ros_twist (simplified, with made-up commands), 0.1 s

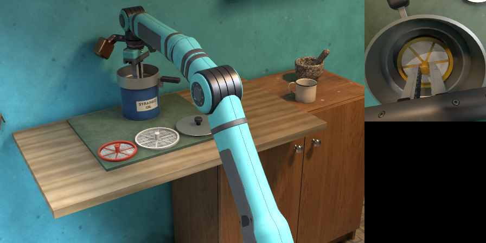R 885 313 153, 0 0 -100, -84 55 0, 16. Base. Camera -861 366 827, 89 -11 -44, -14 -99 -4

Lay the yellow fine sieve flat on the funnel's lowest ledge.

twist: {linear: {x: -0.004, y: 0.004, z: -0.052}, angular: {x: 0.00, y: 0.00, z: 0.00}}
gripper: {position: 0.000}
cmd_vel: {linear: {x: 0.000, y: 0.000}, angular: {z: 0.00}}
